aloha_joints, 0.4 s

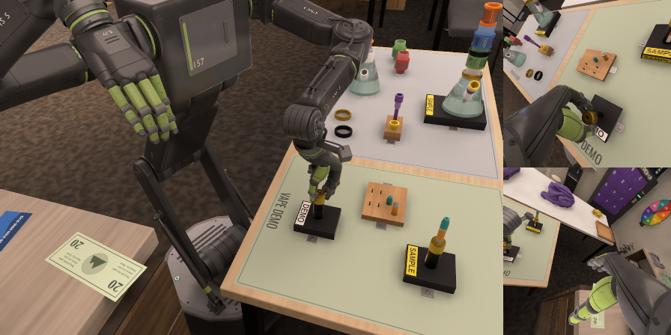R joints 118 85 -71 127 95 -98 43, 340 -338 428, 0 0 -100, 100 0 0, 96, tips 15 -12 123, 21 106 124, 4 106 125, -13 107 122, -28 104 102. L joints 80 3 -98 81 75 -100 163, 451 -17 97, -3 -27 -96, -10 -96 27, 25, tips 15 -27 124, 24 -66 126, 6 -67 125, -10 -40 66, -22 -39 59. Torso joints 468. Base. Camera 838 -587 738, -57 53 -63, 72 69 -7
[1.395, 0.059, -1.709, 1.406, 1.310, -1.746, 2.843, 0.26, 0.015, -0.027, 0.124, 0.024, -0.066, 0.126, 0.006, -0.067, 0.125, -0.010, -0.040, 0.066, -0.022, -0.039, 0.059, 2.054, 1.479, -1.239, 2.223, 1.663, -1.715, 0.748, 1.00, 0.015, -0.012, 0.123, 0.021, 0.106, 0.124, 0.004, 0.106, 0.125, -0.013, 0.107, 0.122, -0.028, 0.104, 0.102, 0.468, 0.000, 0.000, 0.000]

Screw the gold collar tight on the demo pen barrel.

[1.459, 0.132, -1.799, 1.567, 1.174, -1.566, 2.303, 0.08, 0.017, -0.044, 0.119, 0.023, -0.056, 0.123, 0.006, -0.060, 0.122, -0.010, -0.040, 0.063, -0.021, -0.040, 0.057, 2.054, 1.479, -1.238, 2.222, 1.663, -1.715, 0.748, 1.00, 0.015, -0.012, 0.123, 0.021, 0.106, 0.124, 0.004, 0.106, 0.125, -0.013, 0.107, 0.122, -0.028, 0.104, 0.102, 0.468, 0.000, 0.000, 0.000]
